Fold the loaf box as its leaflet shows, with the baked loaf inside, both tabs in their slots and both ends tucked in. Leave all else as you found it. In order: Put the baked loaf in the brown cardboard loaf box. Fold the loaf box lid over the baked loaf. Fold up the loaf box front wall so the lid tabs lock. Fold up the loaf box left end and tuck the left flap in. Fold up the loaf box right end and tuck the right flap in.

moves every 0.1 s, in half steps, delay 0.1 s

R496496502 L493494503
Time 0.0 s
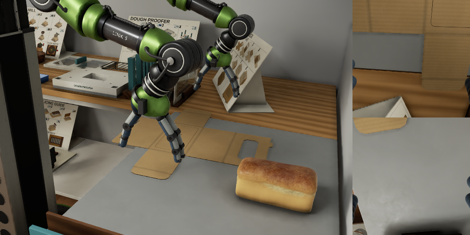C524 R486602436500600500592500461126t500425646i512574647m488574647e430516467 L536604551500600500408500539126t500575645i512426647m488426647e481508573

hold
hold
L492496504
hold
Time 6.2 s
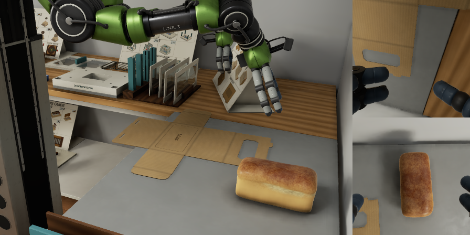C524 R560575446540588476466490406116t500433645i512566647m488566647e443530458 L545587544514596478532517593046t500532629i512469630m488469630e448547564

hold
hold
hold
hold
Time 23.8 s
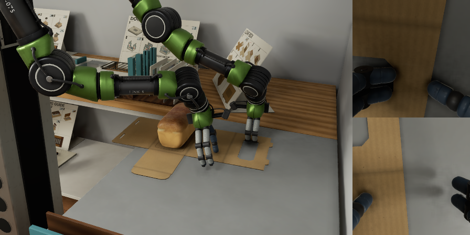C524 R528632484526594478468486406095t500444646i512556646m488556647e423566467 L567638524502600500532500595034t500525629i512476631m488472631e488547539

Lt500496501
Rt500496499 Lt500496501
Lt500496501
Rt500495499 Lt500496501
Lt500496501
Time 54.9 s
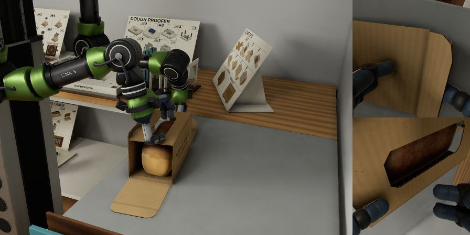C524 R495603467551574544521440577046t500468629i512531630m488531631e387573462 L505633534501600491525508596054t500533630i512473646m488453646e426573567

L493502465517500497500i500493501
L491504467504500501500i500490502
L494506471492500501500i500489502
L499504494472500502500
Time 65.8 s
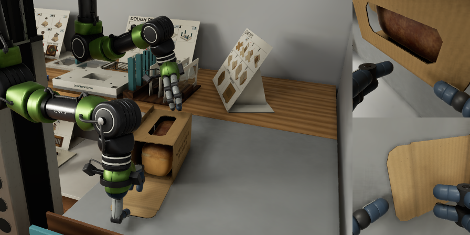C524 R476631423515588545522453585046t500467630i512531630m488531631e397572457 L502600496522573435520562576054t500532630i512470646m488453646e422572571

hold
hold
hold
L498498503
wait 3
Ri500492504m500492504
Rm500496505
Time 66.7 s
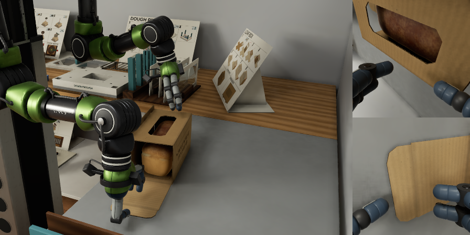C524 R476631423515588545522453585046t500467630i512531630m488531631e397572458 L502600496522573435520562576054t500532630i512470646m488453646e422572571

Ri500492505m500498505
Ri500491504m500503505
Ri500494504m500505505
Ri500497504m500506504
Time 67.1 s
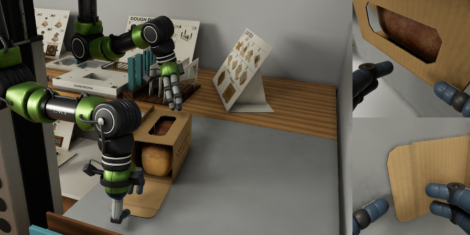C524 R476631423515588545522453585041t500467630i512523636m488528636e397572458 L502600496522573435520562576054t500532630i512470646m488453646e422572571

Ri500501504m500506504
Ri500504505m500507504
Ri500505504m500507503
Ri500505504m500507503
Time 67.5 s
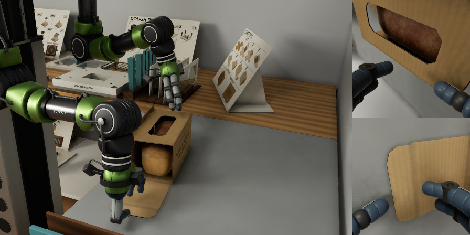C524 R476631423515588545522453585044t500467630i512521641m488536642e397572458 L502600496522573435520562576054t500532630i512470646m488453646e422572571

Ri500506504m500507503
Ri500505503m500507503
Rm500505502
Rm500503501
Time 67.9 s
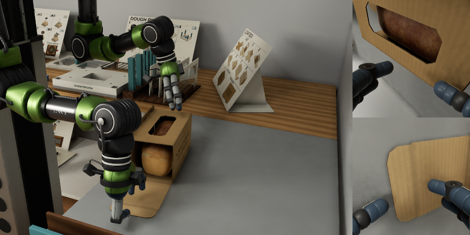C524 R476631423515588545522453585052t500467630i512528646m488545646e397572458 L502600496522573435520562576054t500532630i512470646m488453646e422572571

hold
R500504503494500501500 L497506500
R501512506492500501500 L497514500
R501518508489500502500 L497520500
R503520510489500502500 L497524500
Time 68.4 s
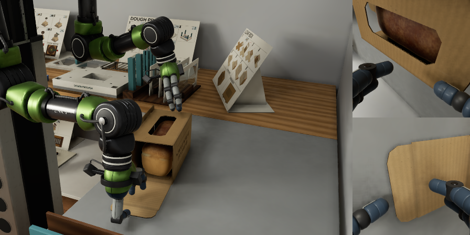C524 R476632423515589543522455586054t500467630i512529646m488547647e397573458 L502601496522573435520562576054t500532630i512470646m488453646e422572571

R503522510489500502500 L499522502
R502524511 L499522502
R502518514494500501500
R503512520
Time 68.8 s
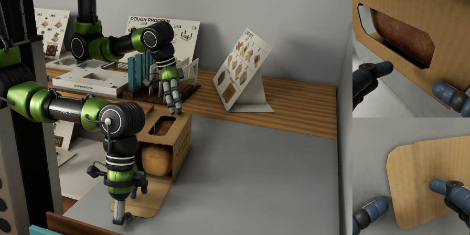C524 R476635424514592538523460589053t500468629i512529646m488547647e396573459 L502604496522573435520562576051t500529628i512470646m488453646e421572572

R504510525502500501500
R503506527506500499500
R503496520508500499500
R501486516512500496500
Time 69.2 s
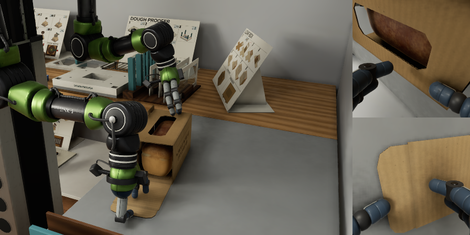C524 R477636427513592536523462589053t500468628i512529646m488547647e396573459 L502604496522573436520561576049t500527627i512470646m488453646e421572572

R501472513514500498500
R501454513
R503434517508500499500
R504420525
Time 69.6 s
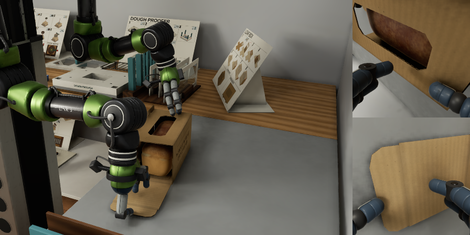C524 R477632428514590541523457587059t500462631i512529646m488547647e396573459 L502604496522573436520561577048t500527627i512470646m488453646e421572572

R506412536503500500500
R510410549500498500500
R513416558497498500500
R512430555
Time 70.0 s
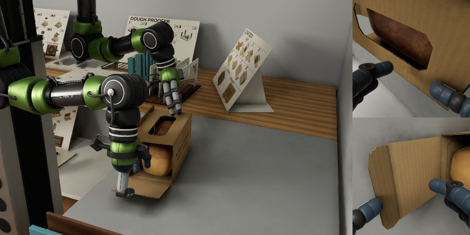C524 R478619432514590541523456587059t500462630i512529646m488547647e396573459 L502604496522573436520561577049t500527627i512470646m488453646e421572572

R502476511503500500500
R489526460508500499500
R482562429517500497500
R478576423523500494500
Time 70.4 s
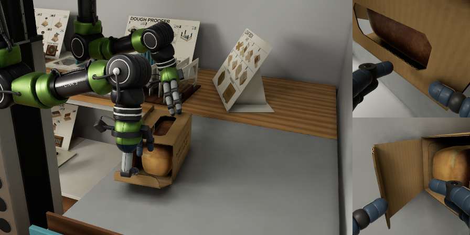C524 R479613435514590541522457587055t500467630i512529646m488547647e397573459 L502604496522573436520561576048t500526627i512470646m488453646e421572572

R482578436525500493500
R484572450525500493500
R490552469
R494528484
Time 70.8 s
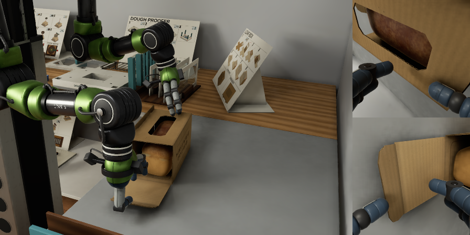C524 R476625425516583553520445581054t500467630i512529646m488547647e399572456 L502604496522573436520561577048t500527627i512470646m488453646e421572572

hold
hold
R497500500500502500500
hold
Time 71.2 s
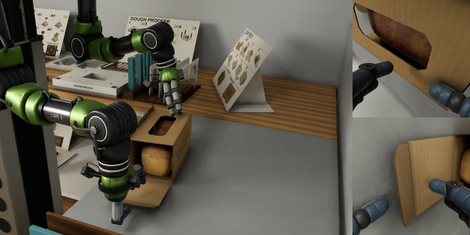C524 R476629423517581556520441579054t500467630i512529646m488547647e399572455 L502604496522573436520561577048t500527627i512470646m488453646e421572572

hold
R502514511506500499500
R506526523510500497500
R508528530
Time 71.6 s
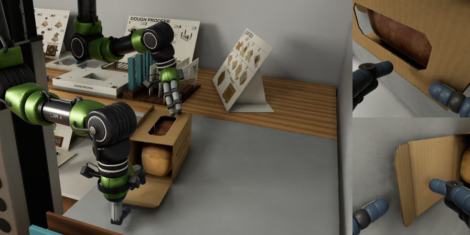C524 R476629423518581556520441578054t500467630i512529646m488547647e399572455 L502604496522573436520561577048t500527627i512470646m488453646e421572572

R507520535498500499500
R508514537473500508500
R508510537445500515500
R506502526432500516500
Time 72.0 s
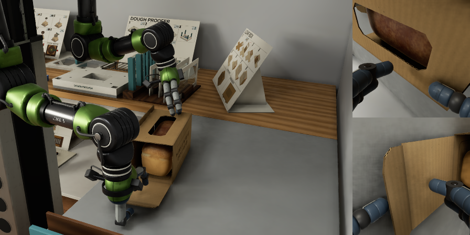C524 R477633428518581556520441578054t500467630i512529646m488547647e398572457 L502604496522573436520561577048t500527627i512470646m488453646e421572572

R503494517431498515500
R504490512436498514500
R504492515442500513500
R505494521450500512500
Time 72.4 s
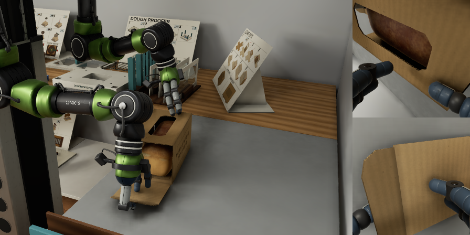C524 R478633431509597523524475594054t500467630i512529646m488547647e395573460 L502604496522573436520561576048t500527627i512470646m488453646e421572572

R506496526460500508500i500501501
R508500530471500506500i500504502
R507502532i500508503
R507506532497500500500i500510503
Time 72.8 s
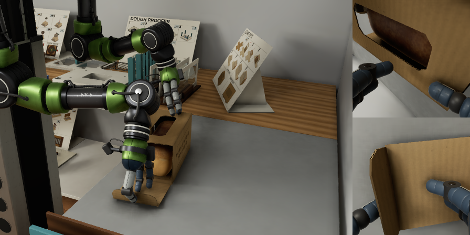C524 R479632434503600500525500597054t500466630i512526645m488547647e396573461 L502604496522573436520561577048t500527627i512470646m488453646e421572572

R505506528510500497500i500512503
R499504504528502488500
R493498478542502478500
R487494459552504471500i500493498
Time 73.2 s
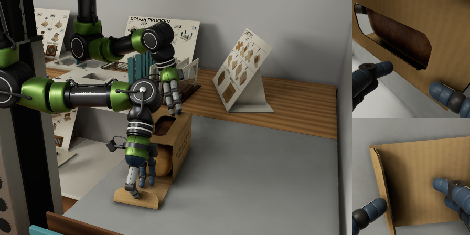C524 R480633438505600502525497597059t500466630i512536649m488547647e396573462 L502604496522573436520561576048t500527627i512470646m488453646e421572572

R488492455557506464500
R489496463556508459500i500492498
R493500478554512455500
R498502499551520455500
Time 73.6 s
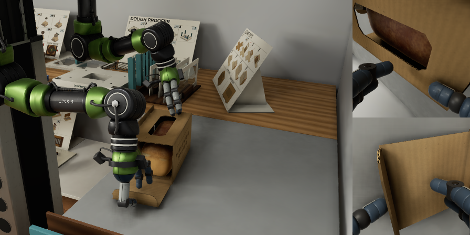C524 R479632432522593531524464590054t500467630i512530647m488547647e390573462 L502604496522573436520561576048t500527627i512470646m488453646e421572572

R503498517550526457500
R503488527550532467500
R502478526552536475500
R501466516558536484500
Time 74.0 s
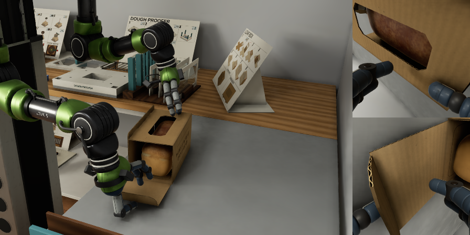C524 R479632434546573550522436573054t500467630i512530647m488547647e385573465 L502604496522573436520561576048t500527627i512470646m488453646e421572572

R499460504561534489500
R498456496562532492500
R497454493563530493500
R497456493564530496500
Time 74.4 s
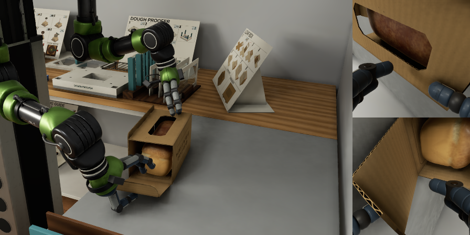C524 R480626436562551559528415544054t500467630i512529647m488547647e385573466 L502604496522573436520561576048t500527627i512470646m488453646e421572572

R498456496563532498500
R498458499562534499500
R499460502560536501500
R499464504560536501500
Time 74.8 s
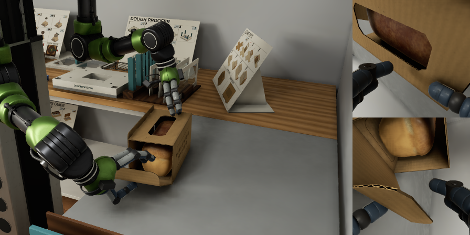C524 R480618435574529561531405507054t500467630i512529647m488547647e386573465 L502604496522573436520561577048t500527627i512470646m488453646e421572572

R498466506562536499500
R498472506562536499500
R496480509563534498500
R497504518553528498500
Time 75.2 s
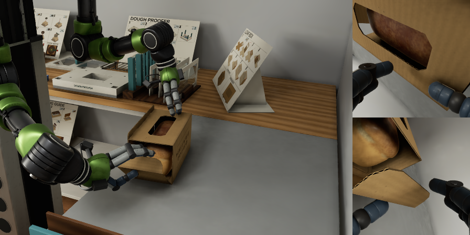C524 R480613436585510551529409470054t500467630i512529647m488547647e385573468 L502604496522573436520561576048t500527627i512470646m488453646e421572572

R500526527538522502500
R505528531510510514500
R509516529484500526500
R510506524468490524500
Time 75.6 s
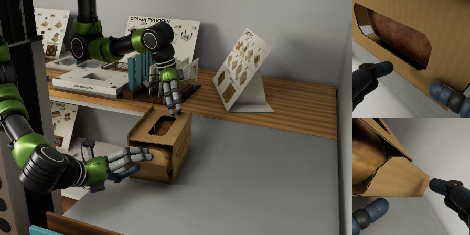C524 R481614439591501540524419446054t500468630i512529647m488547647e383572471 L502604496522573436520561576048t500527627i512470646m488453646e421572572

R509504526465486519500
R507506525468484511500
R507510525474486509500i500500499
R506512523481490506500i500499499
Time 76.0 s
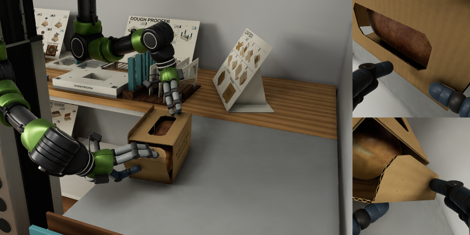C524 R482616443588518544537415462054t500468630i512530647m488547647e380572471 L502604496522573436520561576048t500527627i512470646m488453646e421572572

R506514523488494504500
R505512518i500497499
Ri500495499
Ri500493499
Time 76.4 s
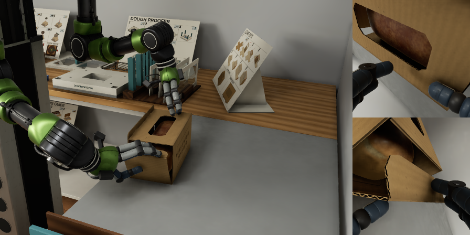C524 R483618447585524546540413471055t500468630i512531646m488547647e379572471 L502604496522573436520561576048t500527627i512470646m488453646e421572572

Ri500492500
Ri500491500
Ri500491501
Ri500493500
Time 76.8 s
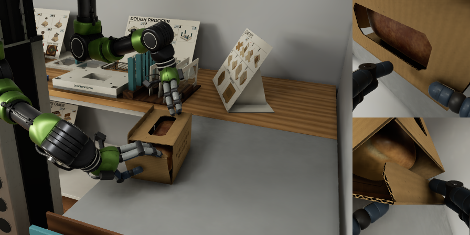C524 R483618447585525546540413472053t500468630i512528647m488547647e379572471 L502604496522573436520561576048t500527627i512470646m488453646e421572572

Ri500496500
Ri500500499
Ri500504498
R499498502497498500500i500507497
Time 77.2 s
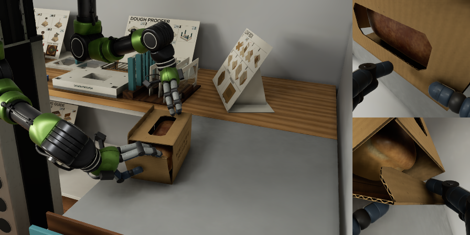C524 R483618447585525546541413472052t500468630i512526647m488547647e379572471 L502604496522573436520561576048t500527627i512470646m488453646e421572572

R501496506493496503500
R502494511490494503500
R502492514488494504500
R501492516488494504500
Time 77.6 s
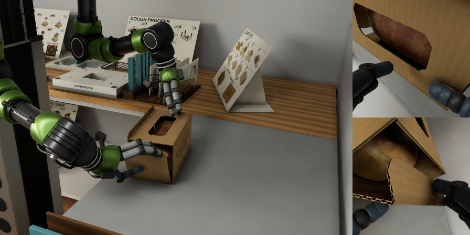C524 R483618448584527547542413475056t500467630i512533645m488547647e378572471 L502604496522573436520561577048t500527627i512470646m488453646e421572572

R501494516489494502500
R502494514
R502496511
R501490508
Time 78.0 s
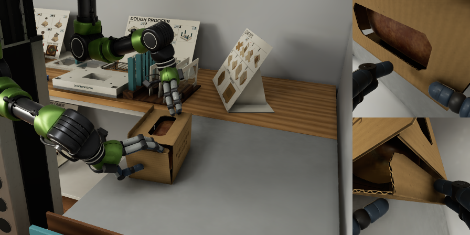C524 R484617450582531548544412482056t500467630i512534645m488548647e377572471 L502604496522573436520561576048t500527627i512470646m488453646e421572572

R499476504499500502500
R500466503
R501464506
R503472510i500496502
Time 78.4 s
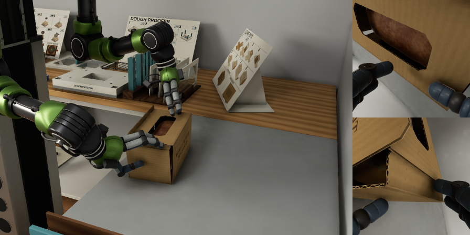C524 R484615451582532548544412483056t500467630i512533644m488548647e377572471 L502604496522573436520561577048t500527627i512470646m488453646e421572572

R504480512
R504488515
R504492515
R502494514
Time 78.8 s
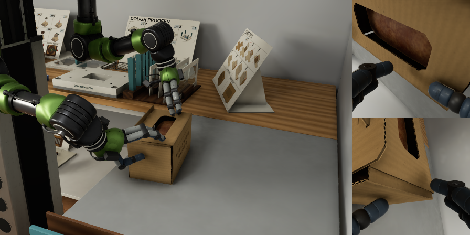C524 R484611453582532548545412483055t500467630i512530646m488548647e376571471 L502604496522573436520561576048t500527627i512470646m488453646e421572572

R501496513
R500498510
hold
hold
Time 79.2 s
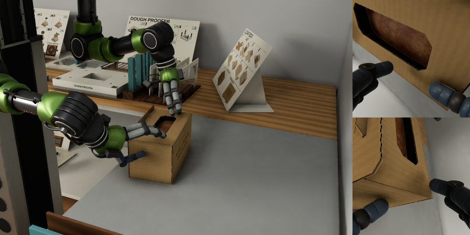C524 R485610454582532548544412483054t500467630i512530646m488548647e375571472 L502604496522573436520561577048t500527627i512470646m488453646e421572572

hold
hold
R494490488488488496500t500496506i500513498m500495498 L497492498t500511509i500492496m500507495
R487478476473476493500t500479517i500521500m500503500 L496472499t500527520i500481500m500499500
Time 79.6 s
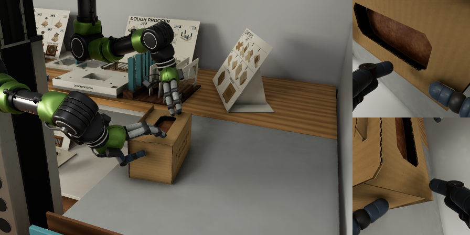C524 R485610455582532548544412484054t500467630i512530646m488548647e375571472 L502604496522573436520561576048t500527627i512470646m488453646e421572572

R483466468460468491500t500482515 L496446502t500529520i500479501m500495501
R481458467451466493500t500489509 L496430509t500524515
R479454471449468493500t500496502 L493430531t500522505
R480450473446470494500 L486432554t500514500i500498500
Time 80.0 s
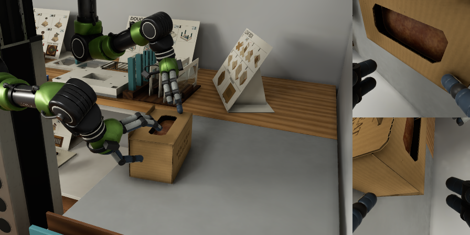C524 R482605450575540553541409510083t500450645i512550646m488550647e376572471 L501596497522573435520561576083t500550648i512450647m488450646e422573571

R476448478444472492500 L478436573t500501498
R475446480444472492500 L473442576t500496498
R473446479444472492500 L479460558t500495498
R476448478446472494500 L487478532
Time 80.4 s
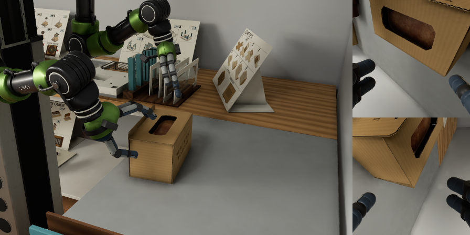C524 R478597446568553551534416543085t500448646i512550646m488550647e376572471 L499586507522573435520562576087t500554646i512449647m488449647e419572572

R476450478446472494500
R478452479449474493500
R483464486462482495500
hold
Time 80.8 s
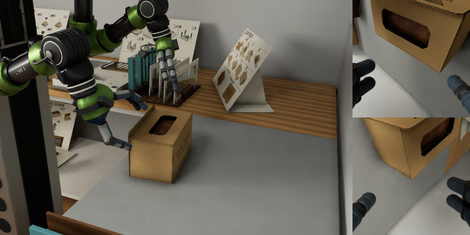C524 R475590443563565543523431569085t500448646i512550646m488550647e374571471 L498584510522573435520562576086t500552646i512449647m488449647e417572573

hold
hold
hold
hold
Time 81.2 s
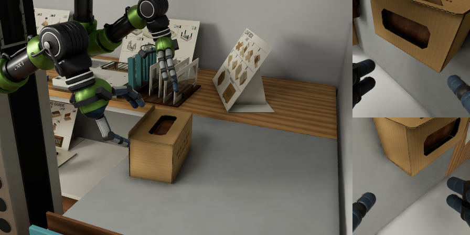C524 R474588442562567541520436574085t500448646i512550646m488550647e373571471 L498584510522573435520562576086t500552646i512449647m488449647e417572573

hold
hold
hold
hold
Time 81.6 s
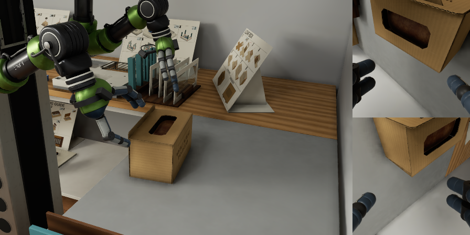C524 R474588442562567541520436574085t500448646i512550646m488550647e373571471 L498584510522573435520562576086t500552646i512449647m488449647e417572573

hold
hold
hold
hold
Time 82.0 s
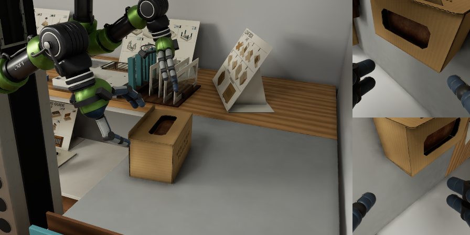C524 R474588442562567541520436574085t500448646i512550646m488550647e373571471 L498584510522573435520562576086t500552646i512449647m488449647e417572573

done
